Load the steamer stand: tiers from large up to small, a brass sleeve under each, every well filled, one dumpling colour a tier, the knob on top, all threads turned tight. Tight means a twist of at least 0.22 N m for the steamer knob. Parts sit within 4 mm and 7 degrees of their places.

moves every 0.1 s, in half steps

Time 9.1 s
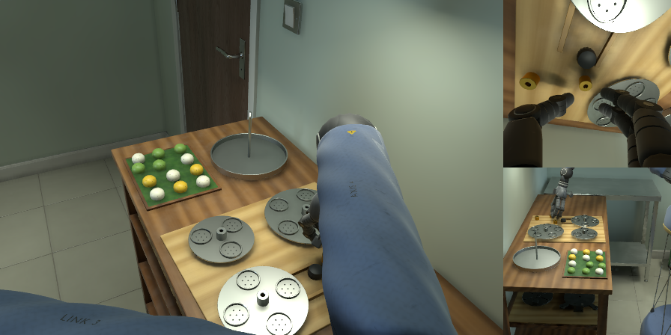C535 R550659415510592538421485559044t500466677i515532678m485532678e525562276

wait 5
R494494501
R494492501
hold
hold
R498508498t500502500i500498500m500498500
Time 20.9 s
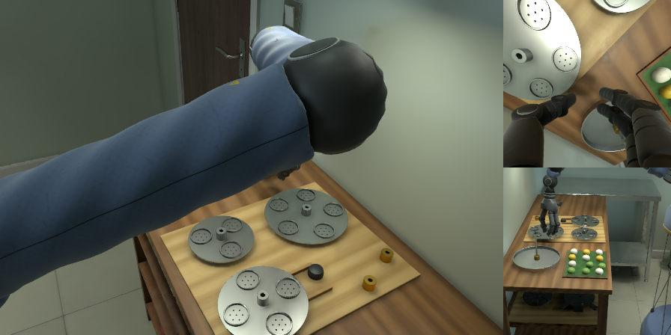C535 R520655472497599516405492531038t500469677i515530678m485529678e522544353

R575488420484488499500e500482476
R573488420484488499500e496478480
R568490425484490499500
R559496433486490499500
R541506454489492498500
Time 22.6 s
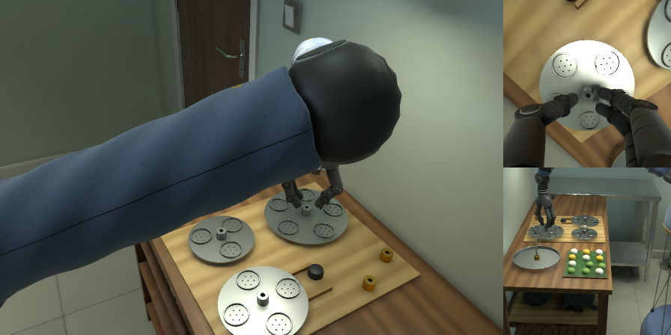C535 R541660451496600501402496521029t500474677i515526678m485525678e523543346

R498520498t500505500i500495500m500496500e504514509
R498514500t500505500m500496500e502508510
Rt500505500i500495500m500496500
Rt500505500i500495500m500496500
Rt500505500m500496500
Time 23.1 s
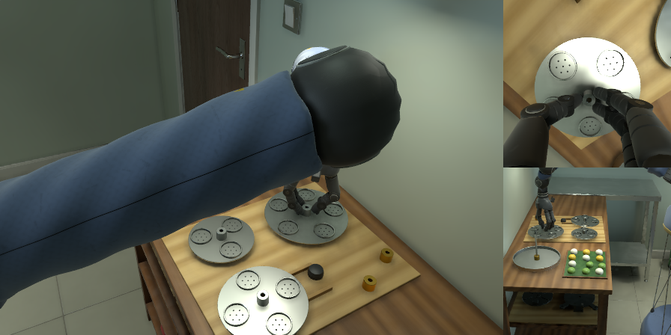C535 R541664451497600501402496521016t500481677i515519678m485519678e524544347

Rt500500499i500501500m500496500
Rt500499499m500496500
Rt500506498i500495498m500498499
Rt500514495i500489496m500493497
Rt500515495m500493497
Rt500514494i500489496m500491496
R496494499t500514494i500487496m500491496
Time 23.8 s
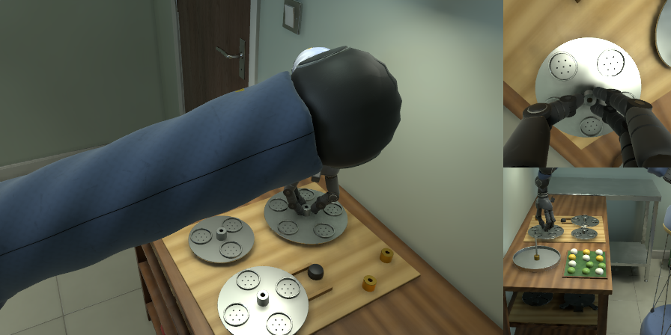C535 R541664451496600501402496521012t500484676i515519678m485517677e524544347

R496480501
R495460505
R486438523t500516494i500485495m500490497
R475422541t500518492i500484494m500489496
R466422559t500520491i500482493m500487495e471466556
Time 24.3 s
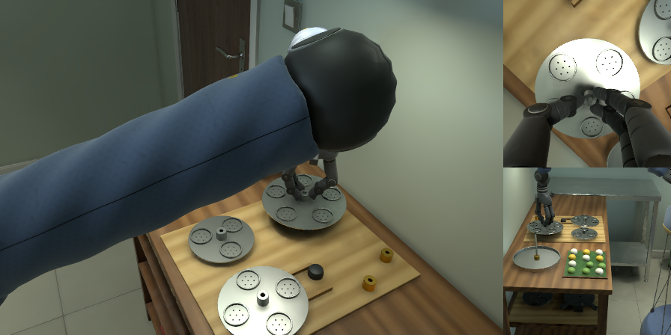C535 R538653455497600501402496521011t500484676i515519678m485516677e521539349

R459430568t500519491e469470566
R456436575e468476571
R457436577500500502500e464478573
R455440577e453466578
R455442579e445458579
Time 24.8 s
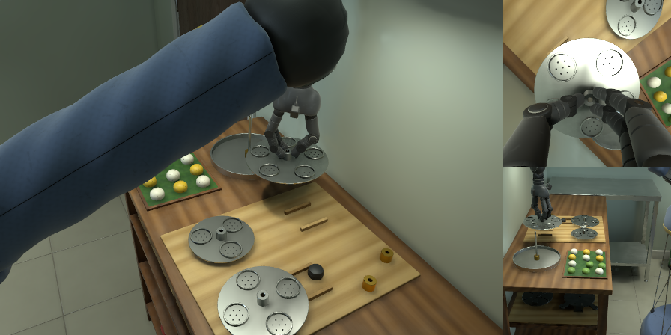C535 R527636475495600501402495521010t500485676i515519678m485516677e510529367

R453446579e445470581
R452450582e449488580
R452460584e450498584
R451468588e449506588
R449478590500500502500e443512591
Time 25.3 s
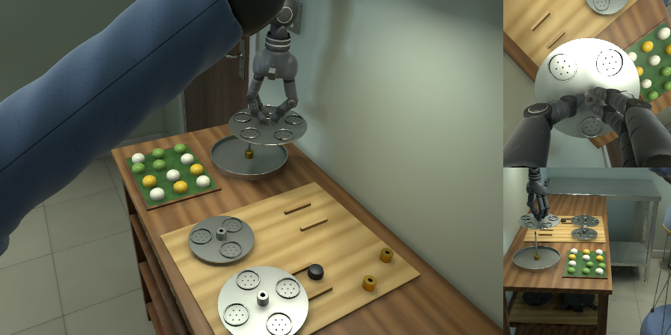C535 R515625498495600500402495521010t500485676i515519678m485516677e495524389

R449486588e435508591
R453492579502500500500e435504581
R461496566e445510569
R475502541
R487508519
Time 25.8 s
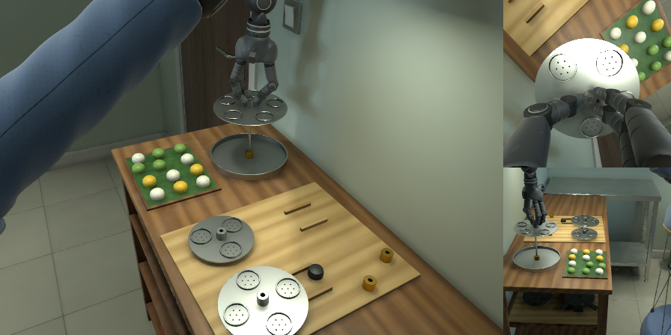C535 R504625518495600500402495520010t500485676i515519678m485516677e480525408

R495506505
hold
hold
Ri500481492
hold
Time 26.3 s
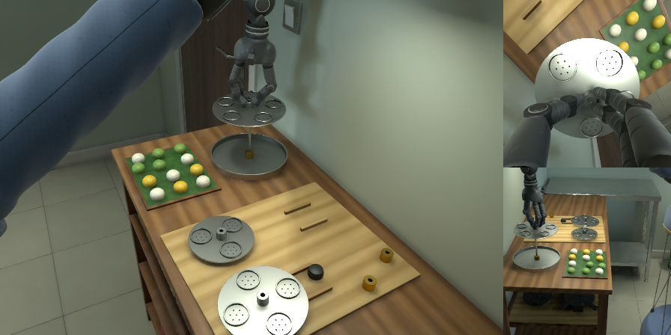C535 R503626519495600501402494520010t500485676i515519678m485516677e480526409

hold
hold
R500496498498500502500
R504498499496500503500
R504500501496500503500
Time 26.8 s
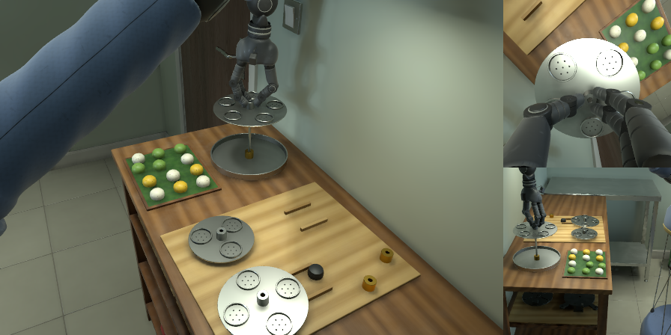C535 R505626519493600499402493520010t500485676i515518678m485516677e479527410

R500502500
R496502499
R495502497
R498502498
R498504498
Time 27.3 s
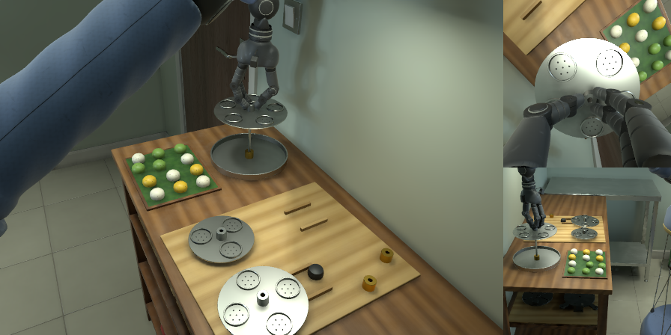C535 R505628519493600499402493520010t500485676i515518678m485516677e480528411

R496506499
R496504499
R498502498
hold
hold
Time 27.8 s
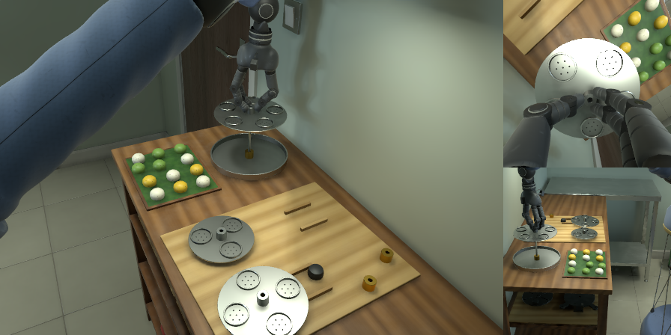C535 R505630519493600499402493521010t500485676i515518678m485516677e480529411

hold
R496512501
R496530501
R498552498
R498566498
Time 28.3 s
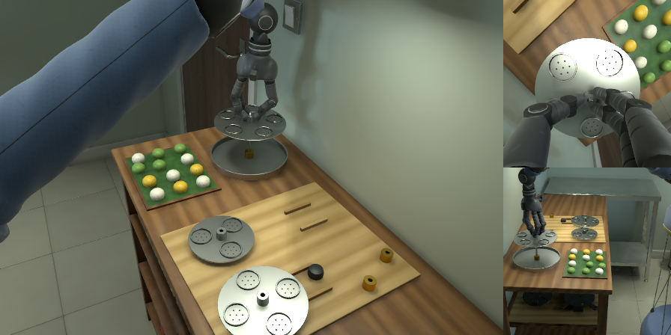C535 R505639519493600499402493520010t500485676i515519678m485516677e483533411

R498576498t500518492i500480491
R498576500
R498570500e511544514
R498560498
R498540498
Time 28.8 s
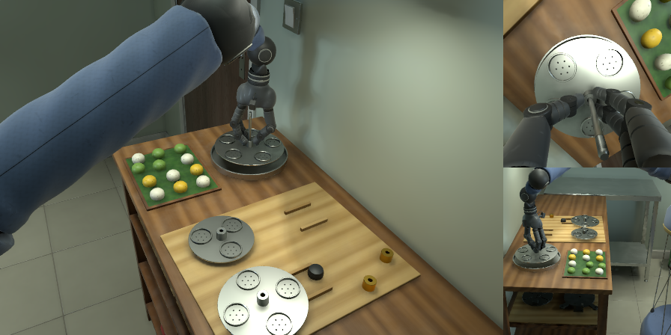C535 R505659519492600499402493521010t500485676i515518678m485516677e488544412

R498522500
R498506498
hold
hold
R498496500t500514494i500485494m500490496
R498498500500498500500t500505498i500495498m500497499
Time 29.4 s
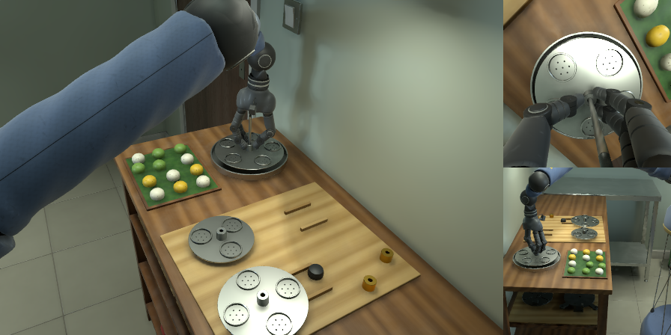C535 R505661519493600499402493521010t500485676i515518678m485516677e489546412

Rt500499500i500501500m500501500
R498492498500502500500t500498500i500502500m500502500
R496478499t500497500i500502500m500503500
R491466496t500496500i500503500m500504500
R474468480500500498500t500486500i500511500m500512500
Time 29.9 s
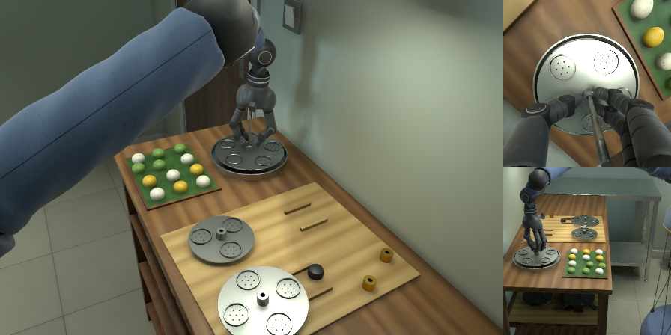C535 R504658519492600499402493521017t500481676i515522678m485519677e489544412

R455478463t500485500m500513500
R436488447500500498500m500510501
R421498435500500498500e532480450
R414502430500500498500e528480452
R412502430500500498500m500501500e525486457
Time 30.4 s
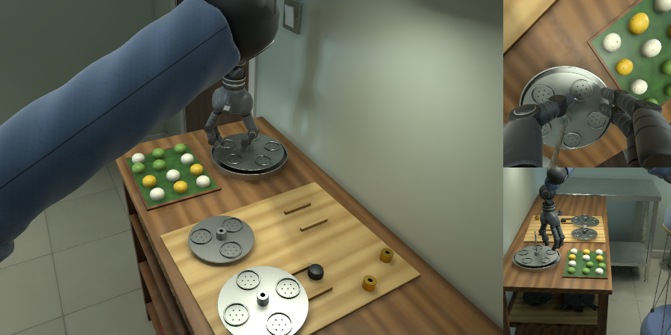C535 R487656504495600500402496521043t500466676i515532678m485532678e497536398

R412502430e524492461
R412500430498500498500e520494466
R412502428e517494471
R412502428500500498500e513494473
R410502431e510496478
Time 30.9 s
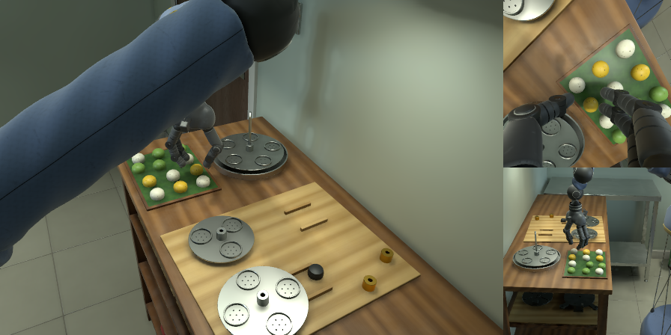C535 R464656484498600500402498521044t500466676i515532678m485532678e502532387

R412502430e507496484
R417506436498498498500
R427510442
R448518460498500500500
R472520479
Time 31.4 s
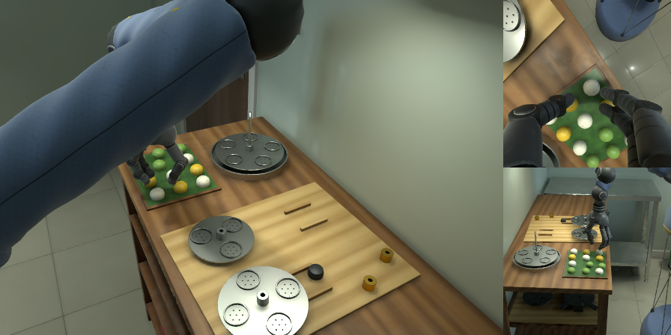C535 R445659467500600500402500521044t500466676i515532678m485532678e503531385

R488514492
R496502499500500500500
hold
hold
hold
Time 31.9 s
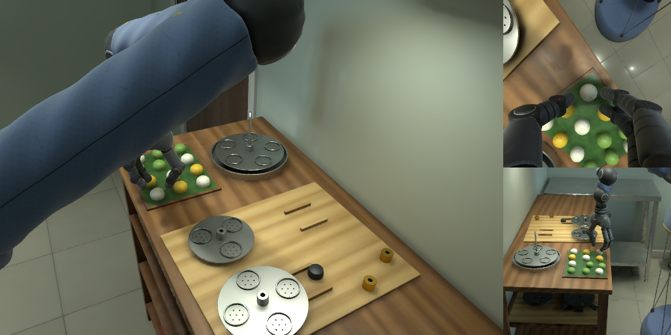C535 R444661466500600500402500521044t500466676i515532678m485532678e503532385

hold
hold
R496508499i500499500m500499500
R494518499t500503499i500496499m500497499
R494524499t500503500i500496500m500496500e502514510
R496526499t500501500i500498500m500499500
